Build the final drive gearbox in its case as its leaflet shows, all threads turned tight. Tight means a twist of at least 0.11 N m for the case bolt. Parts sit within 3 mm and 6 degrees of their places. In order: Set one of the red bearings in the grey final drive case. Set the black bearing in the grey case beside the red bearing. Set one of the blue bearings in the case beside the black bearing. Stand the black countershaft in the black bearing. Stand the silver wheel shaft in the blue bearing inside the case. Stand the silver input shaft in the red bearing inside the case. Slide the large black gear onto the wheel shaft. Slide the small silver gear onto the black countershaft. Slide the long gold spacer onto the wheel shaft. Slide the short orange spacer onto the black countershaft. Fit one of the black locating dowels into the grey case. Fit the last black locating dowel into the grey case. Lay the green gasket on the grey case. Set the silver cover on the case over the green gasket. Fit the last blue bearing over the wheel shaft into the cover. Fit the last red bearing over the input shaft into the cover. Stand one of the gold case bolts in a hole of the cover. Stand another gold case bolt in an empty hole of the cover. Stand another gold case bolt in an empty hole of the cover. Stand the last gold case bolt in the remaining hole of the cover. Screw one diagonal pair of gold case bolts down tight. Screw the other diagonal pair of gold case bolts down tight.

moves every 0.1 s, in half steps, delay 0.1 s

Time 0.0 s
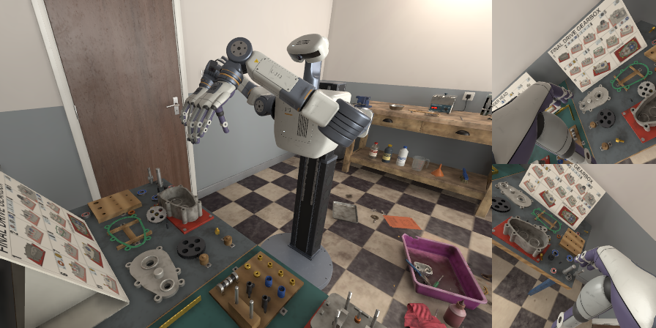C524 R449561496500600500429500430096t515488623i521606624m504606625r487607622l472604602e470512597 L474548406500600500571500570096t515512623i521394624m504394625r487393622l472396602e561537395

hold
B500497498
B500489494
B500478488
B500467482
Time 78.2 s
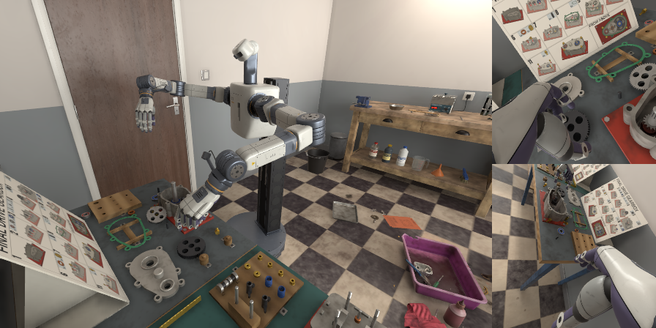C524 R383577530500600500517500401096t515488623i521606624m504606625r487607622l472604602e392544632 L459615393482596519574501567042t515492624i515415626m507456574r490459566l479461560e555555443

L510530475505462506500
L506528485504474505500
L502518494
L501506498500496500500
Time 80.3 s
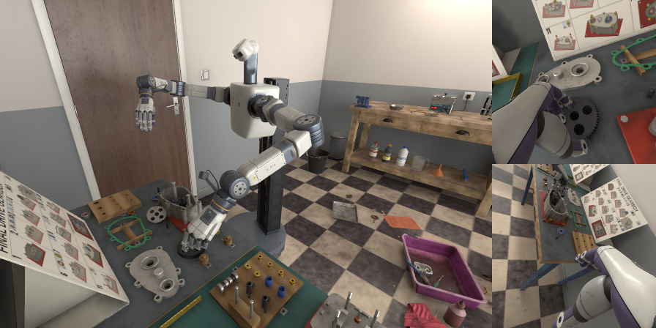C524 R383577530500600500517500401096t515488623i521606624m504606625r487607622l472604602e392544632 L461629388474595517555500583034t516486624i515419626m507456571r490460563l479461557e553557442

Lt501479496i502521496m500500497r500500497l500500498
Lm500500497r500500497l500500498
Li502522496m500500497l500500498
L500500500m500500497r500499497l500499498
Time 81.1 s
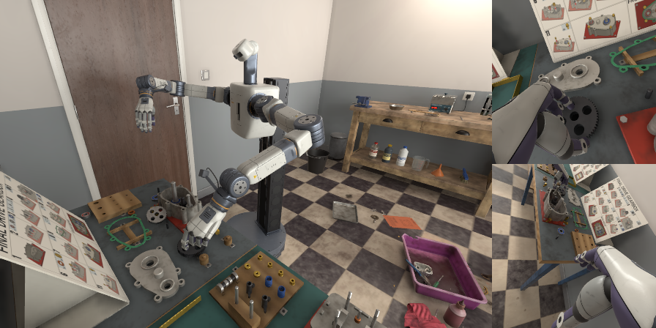C524 R383578530500600501517501401096t515488623i521606624m504606625r487607622l472604602e392544632 L461627388475595519558499581033t515486624i515420625m507456564r491459557l479459552e554556443

L485412526500542500500
L476410542500548500500
L468420561500552500500
L461434575500552500500
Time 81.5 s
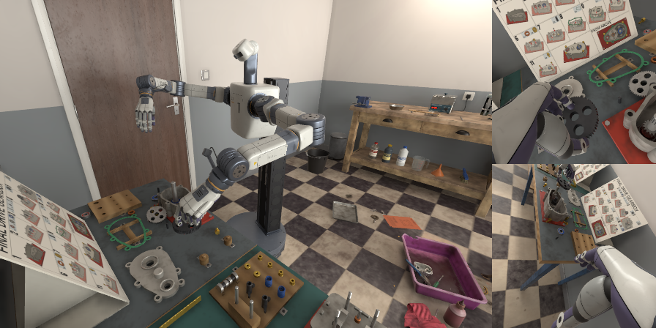C524 R383577530500600500517501401096t515488623i521606624m504606625r487607622l472604602e392544632 L458609395481595525580500560033t515485624i515419626m507455563r490458556l478459551e554555443

L455446583500552500500
L455456588500552500500
L453466589502552501500
L452472591502550501500
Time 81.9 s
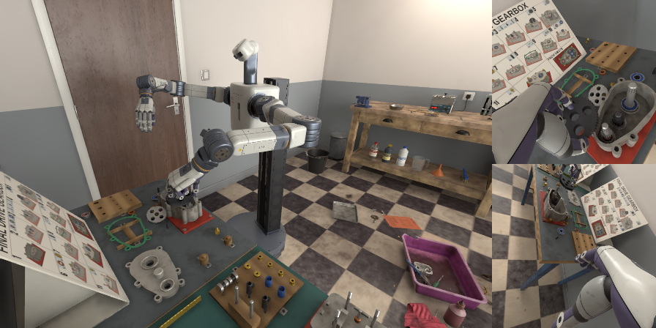C524 R383577530500600501517501401096t515488623i521606624m504606625r487607622l472604602e392544632 L449599412492595530597500526033t515485625i515419626m507455563r490458556l478459551e549556441

L453476589500548500500
L456484586500546500500t503479496r500499499l500499499e451508491
L461494578502542501500
L469504563502536501500
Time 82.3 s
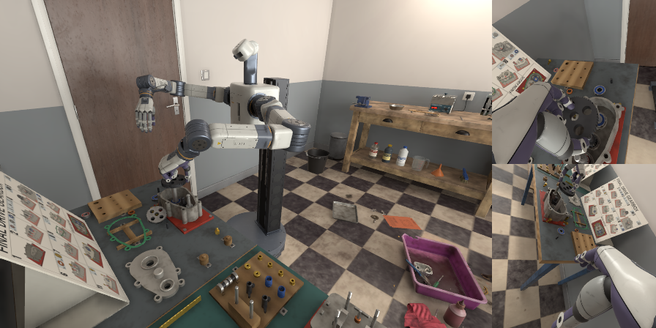C524 R383577530500600501517501401096t515488623i521606624m504606625r487607622l472604602e392544632 L439596430503595531600500492033t515485624i515419626m507455563r490458556l478458551e540559439

L480518540500526500500
L488526521500516500500
L495518507500508500500
L499506502
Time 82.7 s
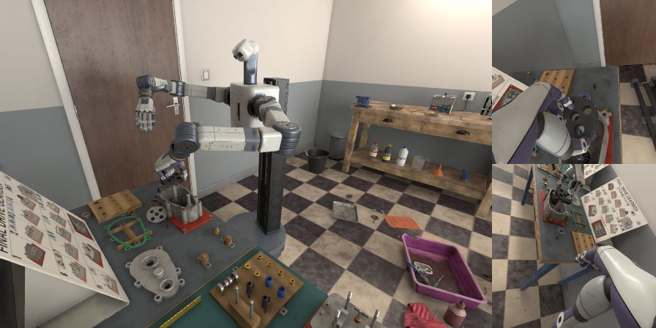C524 R383577530500600500517501401096t515488623i521606624m504606625r487607622l472604602e392544632 L435600438508595530597500475033t516485624i515419626m507455563r490457555l478458550e532561438

hold
hold
L503496502501500503500
L503498502
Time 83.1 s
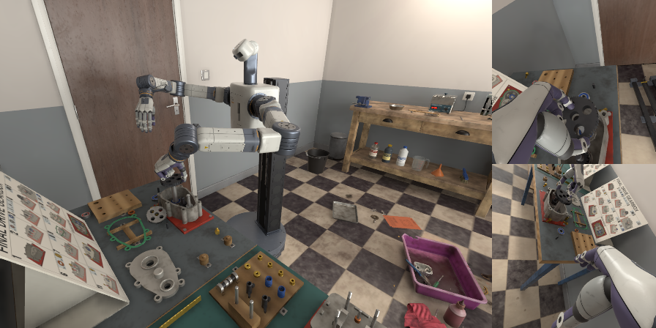C524 R383577530500600500517500401096t515488623i521606624m504606625r487607622l472604602e392544632 L436600438508595530597500474033t516485624i515419626m507455563r490457555l478458550e532561438

L502504501
L502510501
L502520501t500480496
L500526500
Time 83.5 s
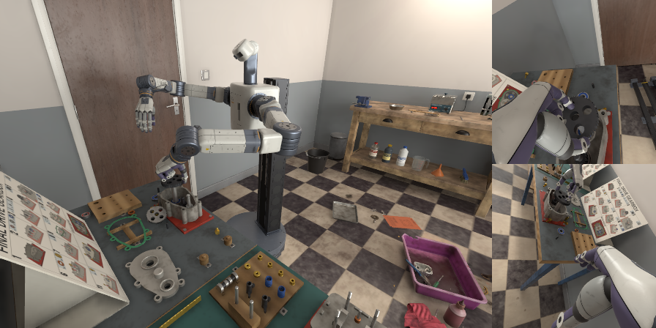C524 R383577530500600500517500401096t515488623i521606624m504606625r487607622l472604602e392544632 L436603438507595530597501474033t516485624i515419626m507455563r490457555l478458550e533562438

L500532500
L500532500
L502534501
L500534500
